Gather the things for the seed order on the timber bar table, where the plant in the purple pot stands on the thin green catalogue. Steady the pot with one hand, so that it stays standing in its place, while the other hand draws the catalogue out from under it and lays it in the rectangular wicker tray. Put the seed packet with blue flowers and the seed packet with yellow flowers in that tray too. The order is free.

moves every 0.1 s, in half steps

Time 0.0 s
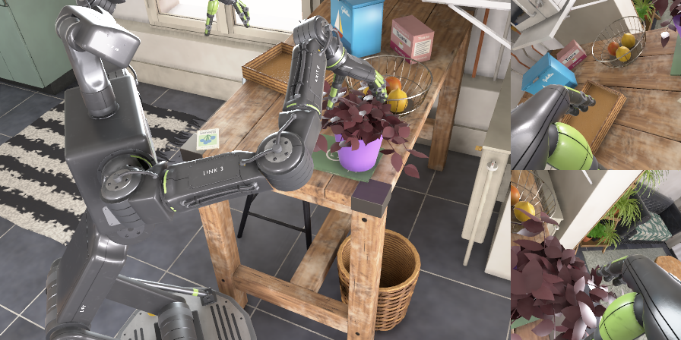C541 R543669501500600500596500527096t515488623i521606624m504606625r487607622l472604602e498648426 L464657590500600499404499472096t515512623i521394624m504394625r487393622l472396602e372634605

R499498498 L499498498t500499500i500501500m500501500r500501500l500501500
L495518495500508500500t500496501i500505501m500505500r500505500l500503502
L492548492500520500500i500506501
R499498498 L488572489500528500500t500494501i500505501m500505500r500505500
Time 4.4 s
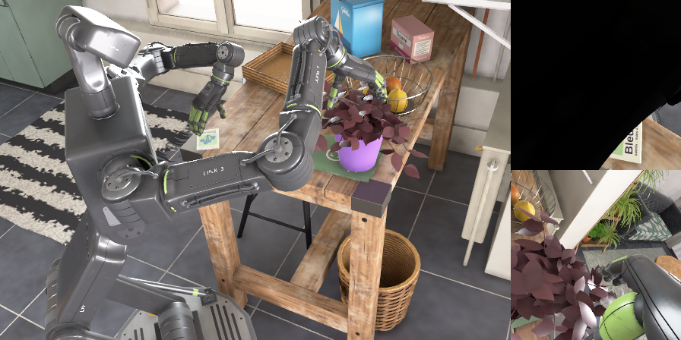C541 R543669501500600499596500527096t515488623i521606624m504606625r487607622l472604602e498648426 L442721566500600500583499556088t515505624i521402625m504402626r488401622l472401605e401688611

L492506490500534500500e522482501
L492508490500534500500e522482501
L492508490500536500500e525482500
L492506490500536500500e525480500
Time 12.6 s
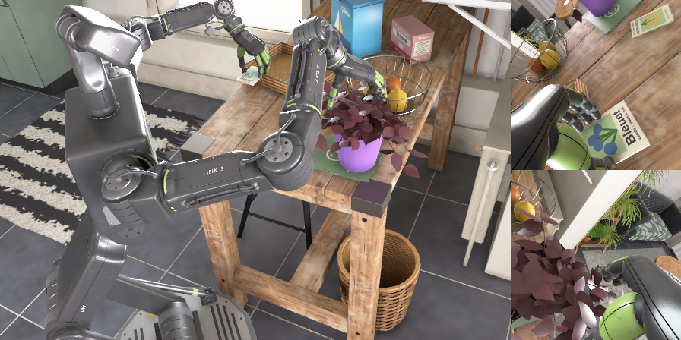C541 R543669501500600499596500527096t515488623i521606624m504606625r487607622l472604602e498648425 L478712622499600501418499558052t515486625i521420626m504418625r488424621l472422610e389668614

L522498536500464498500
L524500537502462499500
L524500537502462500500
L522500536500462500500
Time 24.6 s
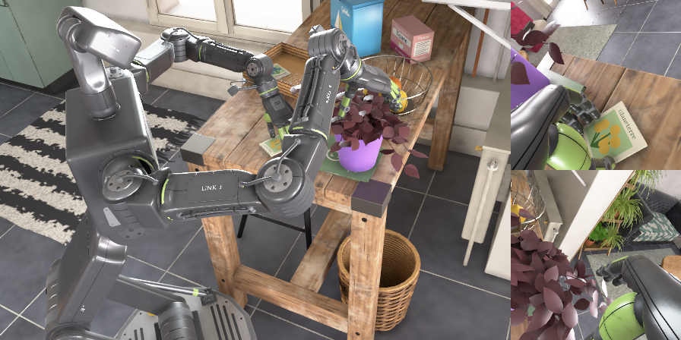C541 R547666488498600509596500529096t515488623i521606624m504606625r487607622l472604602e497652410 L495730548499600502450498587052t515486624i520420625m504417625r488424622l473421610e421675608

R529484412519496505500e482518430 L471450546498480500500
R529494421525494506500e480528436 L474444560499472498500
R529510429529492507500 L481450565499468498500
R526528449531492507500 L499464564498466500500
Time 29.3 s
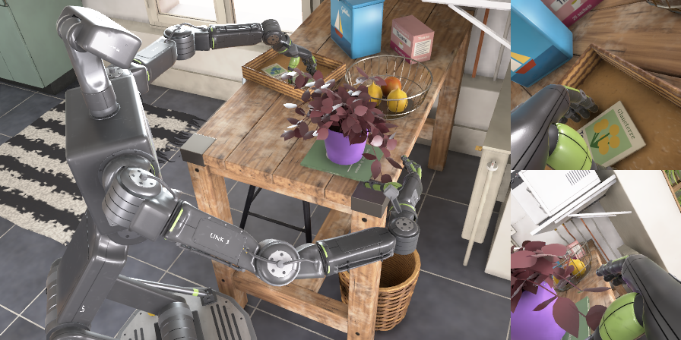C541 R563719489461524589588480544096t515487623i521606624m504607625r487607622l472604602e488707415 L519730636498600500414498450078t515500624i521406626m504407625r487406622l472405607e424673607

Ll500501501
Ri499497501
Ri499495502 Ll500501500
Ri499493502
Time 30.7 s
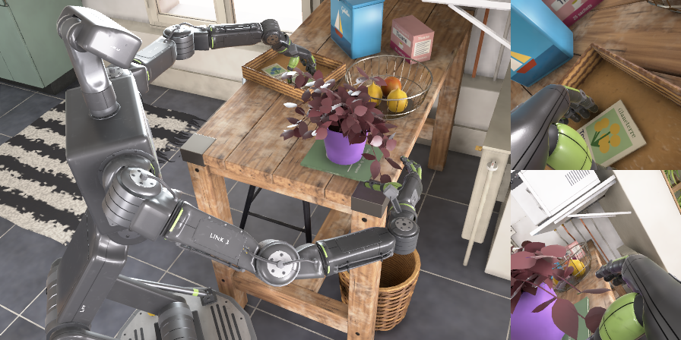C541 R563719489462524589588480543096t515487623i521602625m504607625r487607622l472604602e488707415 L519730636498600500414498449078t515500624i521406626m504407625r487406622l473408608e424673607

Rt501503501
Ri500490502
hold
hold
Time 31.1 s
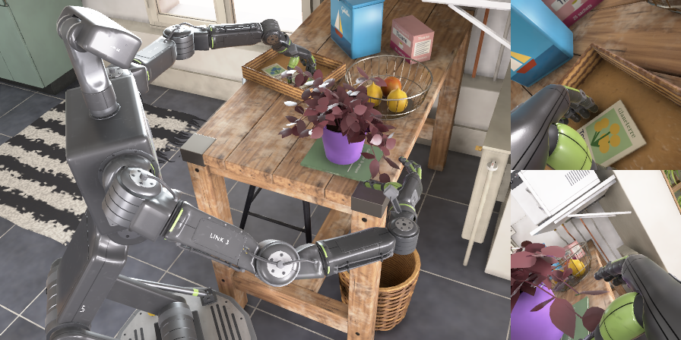C541 R563719489462524589588480543096t516487623i521599626m504607625r487607622l472604602e488707415 L519730636498600500414498449078t515500624i521406626m504407625r487406622l473408608e424673607

R511486472500502500500t499504501i500493501 L499462498
R522478443500506500500 L497426497
R507488426500516498500t499501500i500502500 L494406490499500498500
R485508423500528500500t500498500i500510498 L490408479493500496500
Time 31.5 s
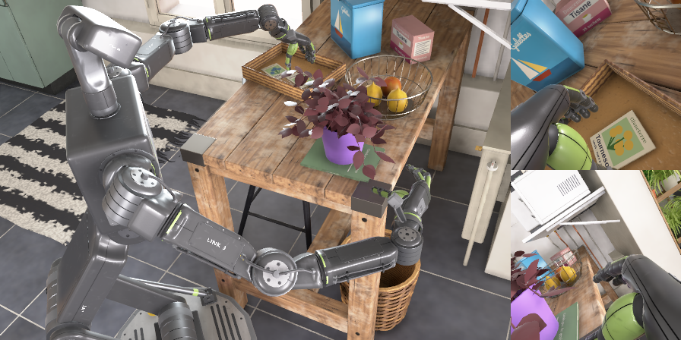C541 R565717478470525592591480535095t515490624i521595627m504607625r487607622l472604602e487707409 L518715635500600499414499450078t515500624i521406626m504407625r487406622l473408608e422669608

R473516424500534500500t501497499i500512497 L478434454484500488500
R465516432500534500500t500498500e429528409 L467468433477500482500e437494522
R450512451501532502500i500505499e422518412 L462490425474500479500e429500520
R433508472501532504500e419508417 L463500421472500479500
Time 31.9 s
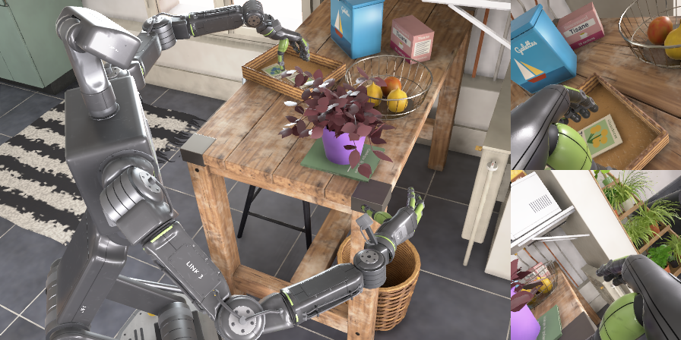C541 R559720466492525597597480514096t515488623i521605624m504607625r487607622l472604602e470714387 L513708622511598485414502450078t515500624i521406626m504407625r487406622l473408608e410666612

R418504489501532504500e423490418 L461508421472500479500
R409498503501532504500 L462510419470500479500
R409496528503530505500 L462522419470500481500
R419494547503530503500e507446469 L463532419472500479500
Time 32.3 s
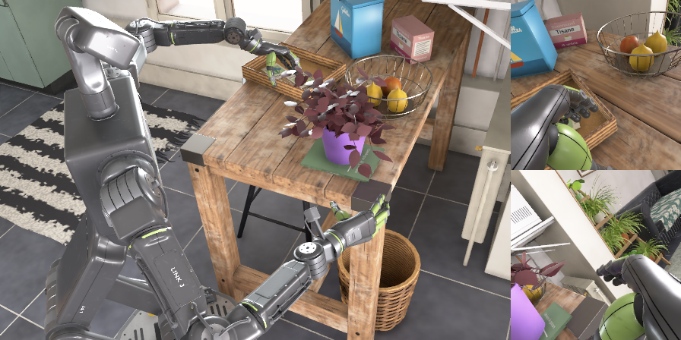C541 R540721467515524596598484489096t515488623i521606624m504607625r487607622l472604602e457706370 L505710604526590465414504448078t515500624i521406626m504407625r488406622l473408608e395669614

R435498565503530503500e527484508 L465540422472500479500
R446502580501528504500e531530542 L463540421472500479500
R450500589499528504500 L464536426474500479500
R451500587500528502500 L469532433477502482500
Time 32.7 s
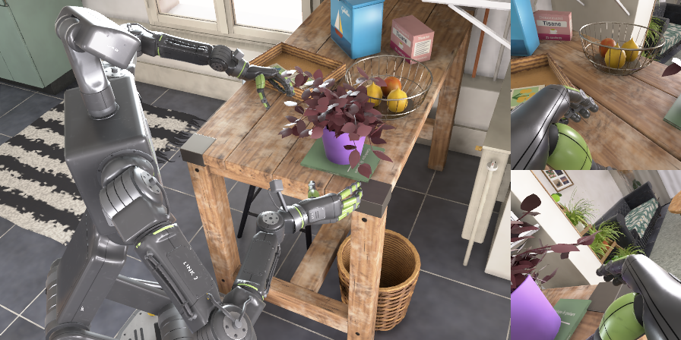C541 R527721486538524589593487465096t515488623i521606624m504606625r487607622l472604602e463710378 L497720585541574447416508447078t515500624i521406626m504407625r488406622l473408608e385671614

R454500582501526502500 L479518458486502490500
R461500571501522502500 L492504484
R476498542500514500500
R491498512500504500500
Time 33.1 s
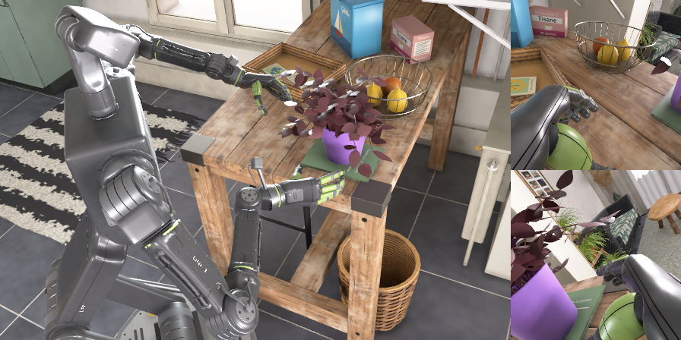C541 R521721499549524584587487452096t515488623i521606624m504606625r487607622l472604602e465724396 L495721581542571443416507447078t515500624i521406626m504407625r487406622l473408608e383672614

L499496498500500500500
L499496496
hold
hold
hold
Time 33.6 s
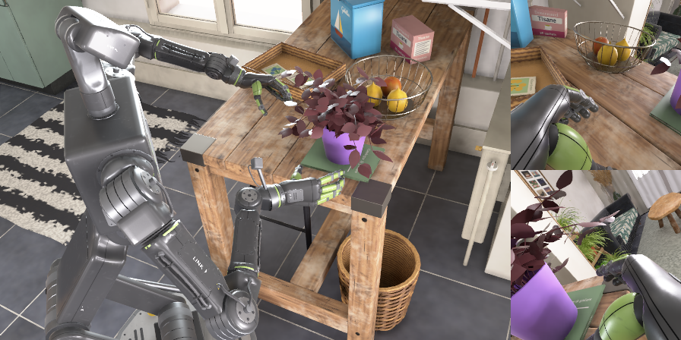C541 R521721498549524584587488453096t515488623i521606624m504606625r487607622l472604602e465724396 L495721581542571443416507447078t515500624i521406626m504407625r487406622l473408608e383672614

L500500498
hold
hold
hold
hold
hold
hold
hold
hold
hold
hold
hold
L499496498
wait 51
Rt500498500i500503499m500501500
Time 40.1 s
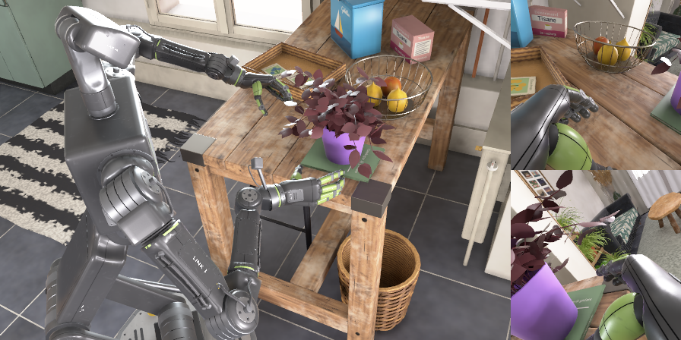C541 R521721498549524584587488453096t515488623i521606624m504606625r487607622l472604602e465724396 L496721581542571443416507447078t515500624i521406626m504407625r487406622l473408608e383672614

Rt500491496i500511495m500507497r500504498l500501499
Rt500483491i500521487m500511493r500511494l499507495
Rt501480486i500518487m500519486r500515490l499511492
Rt500484487i500515487m500514489r500516488l498519484
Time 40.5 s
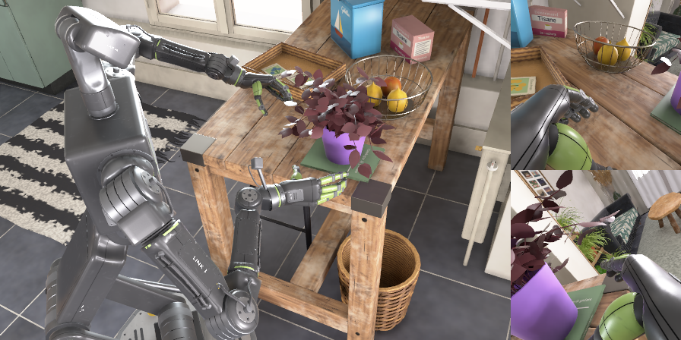C541 R521721498549524584587488453096t515473615i521623616m504617618r487616616l472608600e465724396 L496721581542571443416507447078t515500624i521406626m504407625r487406622l473408608e383672614

Rt501491491m500510491
Rt498496496m500507495r500508493
Rt500499498r500506495l499504495
R500498498t499503502i500495504m500497503r500497503l501497503
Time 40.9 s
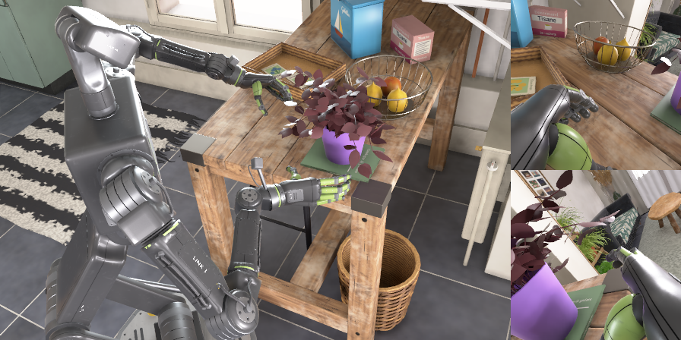C541 R521721498549524584587488453096t515464606i521630607m504630609r487629606l470622587e465724396 L496721581542571443416507447078t515500624i521406626m504407625r487406622l473408608e383672614

R509498514t500504505i500494505r500496504l501497503
R520498536i500494505m500494505
R531498552t500503503i500496503m500496503r500497502
R535498562t500504503
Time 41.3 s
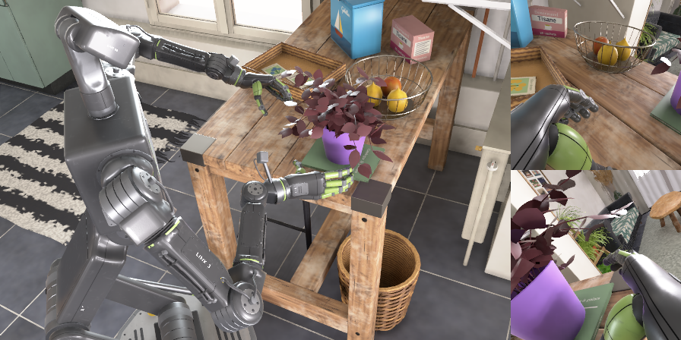C541 R524722504549524584587488453096t515468611i521624612m504624614r487625610l472617592e468726404 L496721581542571443416507447078t515500624i521406626m504407625r488406622l473408608e383672614

R534498564t500503501i500497501m500499500
R535498562t500500499i500499501m500500501
R531498552t500501500m500499500
R526498545t500507504i500497502m500497501
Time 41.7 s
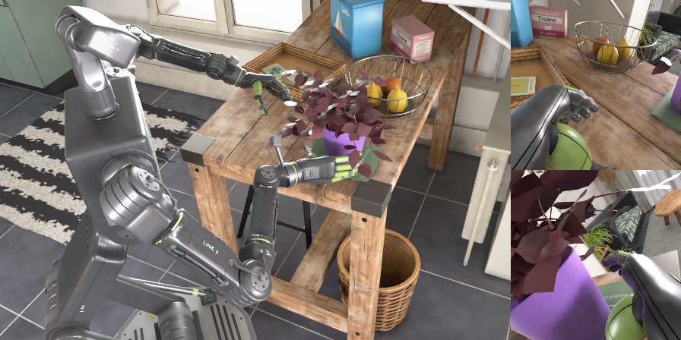C541 R533722520549524584587488453096t515470612i521622614m504623615r487623611l472617593e473726418 L496721581542571443416507447078t515500624i521406626m504407625r487406622l473408608e383672614

R522498536500502500500t500513507i500493503m500496501
R516498528t500512506i500493503m500497501
R508496516t500494497i500503499m500502500
Rt500491495i500506497
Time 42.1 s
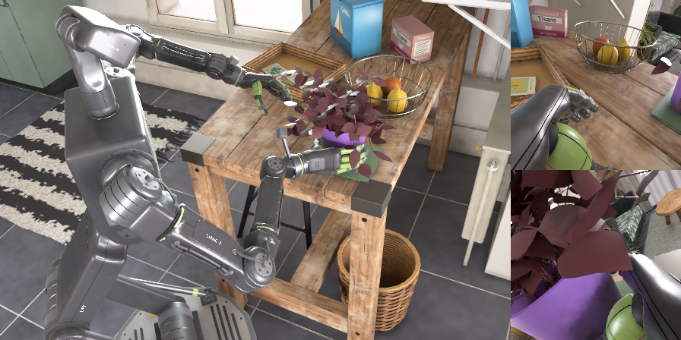C541 R537722527549524584587488452096t515481618i521616617m504619616r487623611l472617592e474726426 L496721581542571443416507447078t515500624i521406626m504407625r487406622l473408608e383672614

Rm500503499
hold
Rt501501501i500497502m500496503r500497502l500496504
Rt502509506i500489508m500488508r500489508l500488510
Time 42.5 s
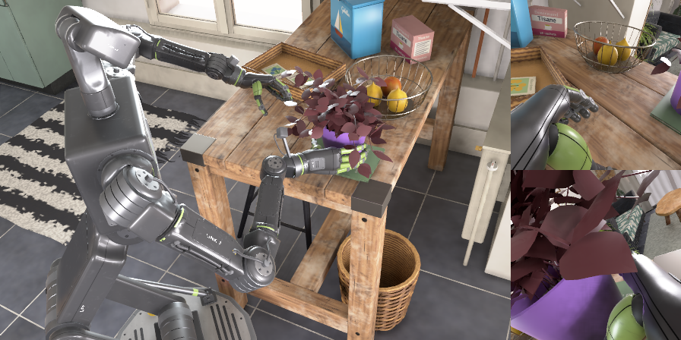C541 R537722526549524584587488452096t513473614i521621614m504622615r487623611l472616593e474726426 L496721581542571443416507447078t515500624i521406626m504407625r487406622l473408608e383672614

Rt502511507m500488508r500489508
Rt501510506i500488508m500488507r500489507l500490507
Rt500506503i500495502m500489503r500488505
Rt500504502i500500499m500495502r500495503l500497502
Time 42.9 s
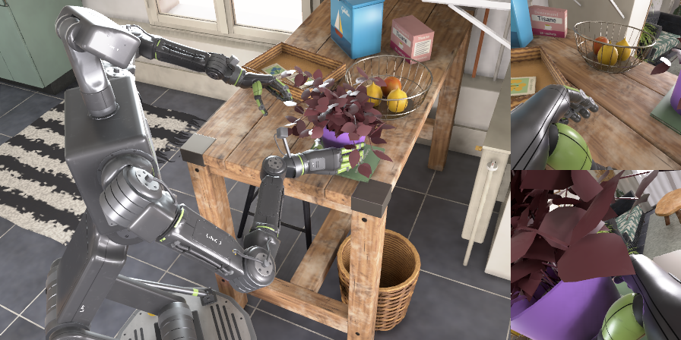C541 R537722526550524583587488452096t515484621i521611622m504607625r488609620l472603603e474726426 L496721581542571443416507447078t515500624i521406626m504407625r487406622l473408608e383672614

Rt500506503m500496501r500496501l500498501
Rt500503502i500502499m500502500r500497500
Rt500501500m500498500r500498500l500501500
Rt500504501i500497501m500496501
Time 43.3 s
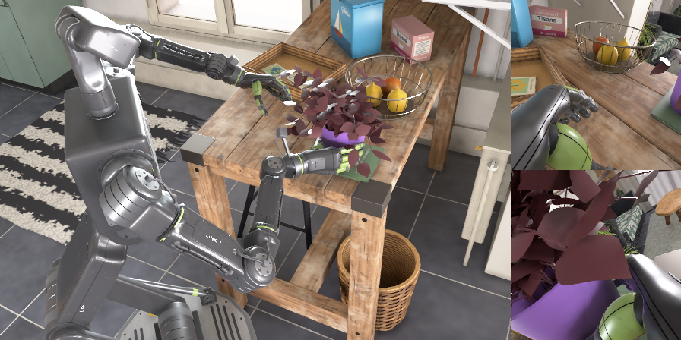C541 R537722526549524584587488452096t515487623i521613620m504607625r488604621l472602604e474726426 L496721581542571443416507447078t515500624i521406626m504407625r487406622l473408608e383672614

Rt500508502i500495502m500494501
Rt500511503i500494502m500493501
hold
Rt501514504i500492504m500490501r500495500l500498501
hold
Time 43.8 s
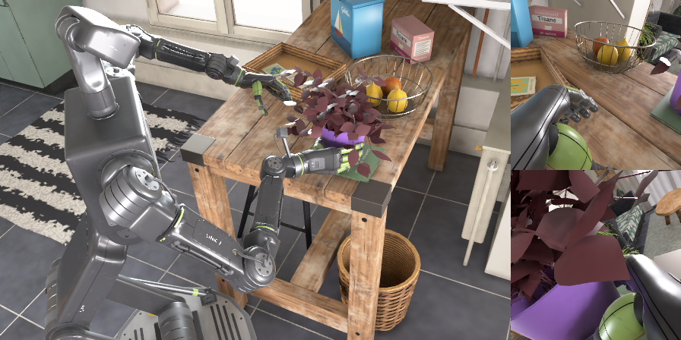C541 R537722526549524583587488452096t515488623i521611621m504606625r488603622l472601604e474726426 L496721581542571443416507447078t515500624i521406626m504407625r487406622l473408608e383672614

hold
Rr500499500
Rt500515504
R505498497500496500500t500517504i500492503m501491501
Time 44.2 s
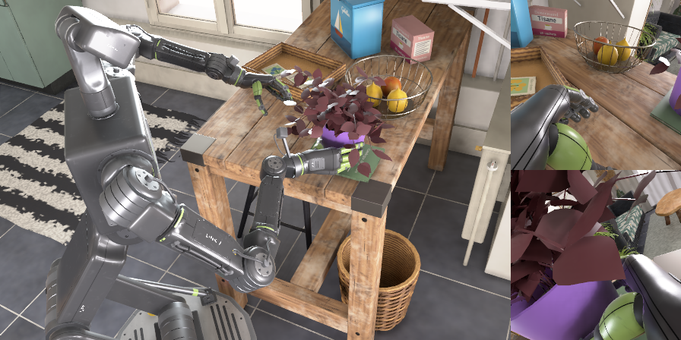C541 R537722526549524584587488452096t515488623i521611622m503605625r488599622l472598606e474726426 L496721581542571443416507447078t515500624i521406626m504407625r487406622l473408608e383672614

R512496493500492500500
R522496485500486500500 L499498498
R527496480502482500500
R530496478500482500500t500518504i500493502
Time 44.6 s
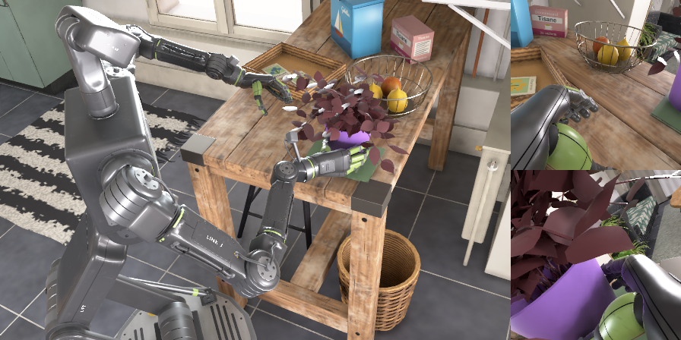C541 R541722525541524588591488461096t515490624i521608623m504602626r488599622l472598606e477723420 L496721581542571443416507447078t515500624i521406626m504407625r487406622l473408608e383672614

R529496480500480500500
R526496484500482498500i500495502m501493500r500499500
R522496485500484498500
R517496488500488500500i500494502
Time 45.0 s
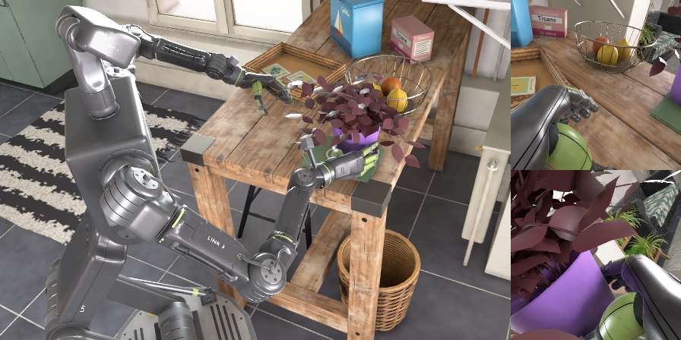C541 R546722522528524593596488474096t515493624i520607624m504601626r488599622l472598606e480718414 L496721581542571443416507447078t515500624i521406626m504407625r487406622l473408608e383672614

R513496489500492500500
hold
R501498494
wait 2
Ri500496501
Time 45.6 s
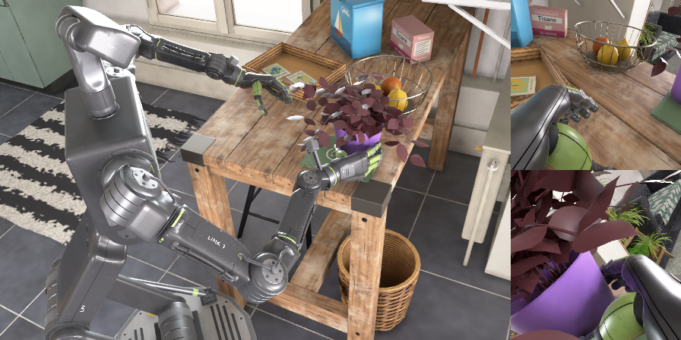C541 R548722521525524594597488478096t515492624i520606624m504600625r488599621l472598606e481716412 L496721581542571443416507447078t515500624i521406626m504407625r487406622l473408608e383672614

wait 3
Rt500508502i500498501m500496500l500501500
Rt500501500i500499500m500499500
Rt500498500i500502499m500502500r500502500l500501499
Rt500497499i500504497m500504500r500504500l500503499
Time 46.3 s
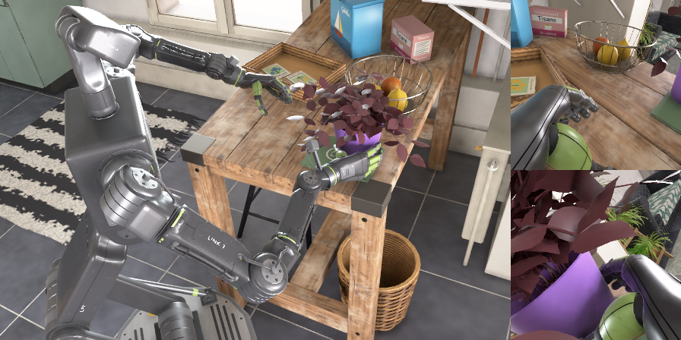C541 R548722520525524594597488477096t515490624i520607623m504601625r488600622l472598605e481716412 L496721581542571443416507447078t515500624i521406626m504407625r488406622l473408608e383672614

Rt500493497i500509495m500511497r500511498l500508496
R499498498t500487493i500510494m500513494r500515495l501511494
R499498498t500489494i501505498m500510495
Rt500494496i501500500l500506496
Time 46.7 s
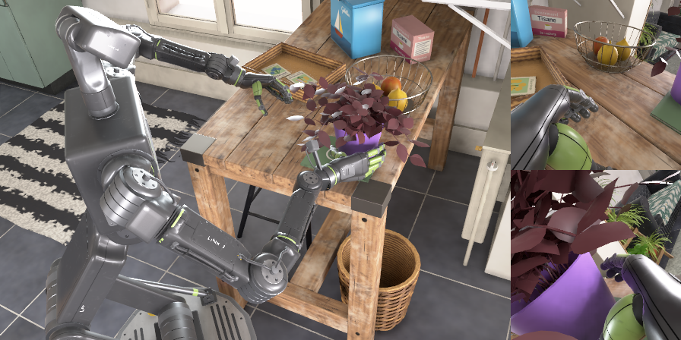C541 R548722520525524594597488477096t515479618i521616618m504614620r488614617l473608600e481716412 L496721581542571443416507447078t515500624i521406626m504407625r487406622l473408608e383672614

hold
Rt499501500m500501500l499504497
Rl499503498
Rt501500500i500501500
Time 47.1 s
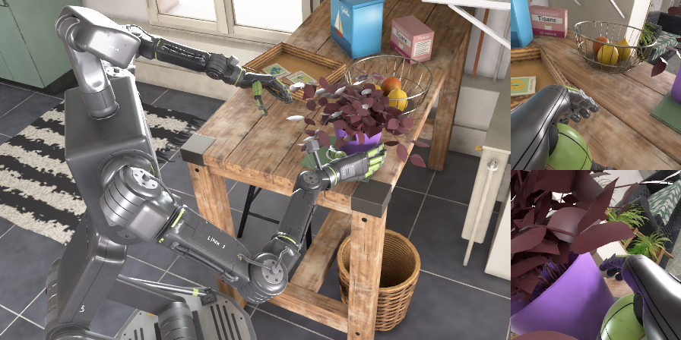C541 R548722520525524594597488477096t514480618i521614619m504615620r488615617l472612597e481716412 L496721581542571443416507447078t515500624i521406626m504407625r487406622l473408608e383672614

Rt501499500
hold
R500498500
R501498504
R502498511
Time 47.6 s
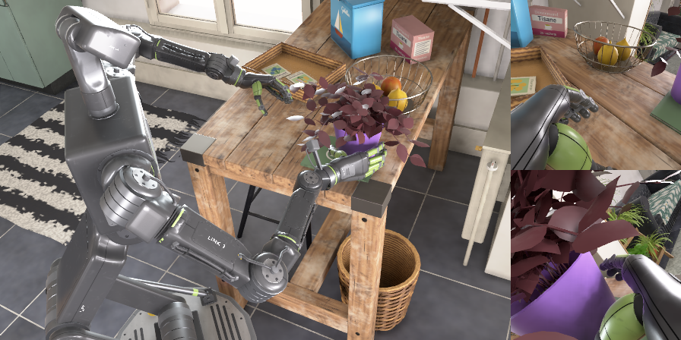C541 R549722521525524594597488477096t515479618i521615619m504615620r488615617l472613596e481716413 L496721581542571443416507447078t515500624i521406626m504407625r488406622l473408608e383672614

R503498515
R502496517
R503496513
R502498509
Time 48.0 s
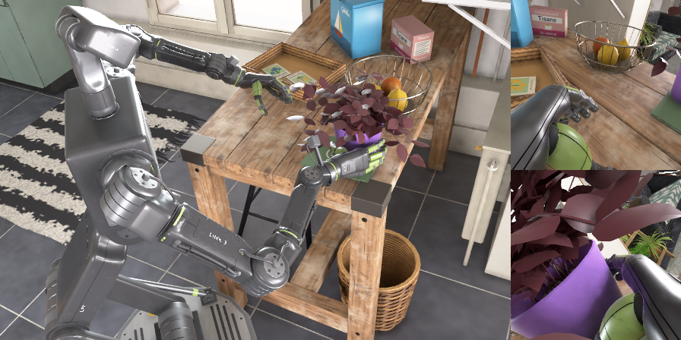C541 R549722524525524594597488478096t515479618i521615619m504615620r488615617l472613596e482716417 L496721581542571443416507447078t515500624i521406626m504407625r487406622l473408608e383672614

hold
hold
hold
Rt500507504i500489506m500490505r500491505l500491506
Rt500512506i500487506m500488505r500488505l500490507
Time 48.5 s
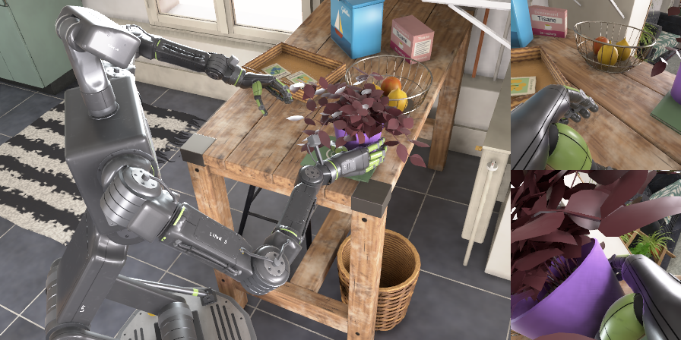C541 R550722525525524594597488477096t515479618i521614620m504614621r488614618l472611597e482716418 L496721581542571443416507447078t515500624i521406626m504407625r488406622l473408608e383672614

Ri500492504m500488504r500488504l500491506
R496498499500498500500t500504501i500496501m500503499r500496501l500497502
Rt500507501i500495501m500505498
Rt500510502i499492503m500503499
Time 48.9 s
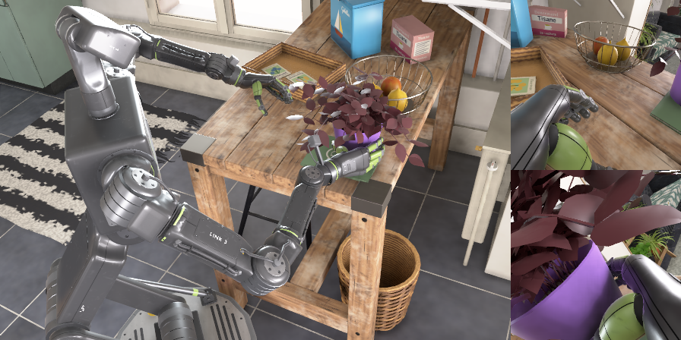C541 R550722525524524594597488478096t515483620i521611622m504609624r488604621l472603603e483716417 L496721581542571443416507447078t515500624i521406626m504407625r488406622l473408608e383672614

hold
Ri500491503
Ri500490504m500499500
Rt500507502
hold
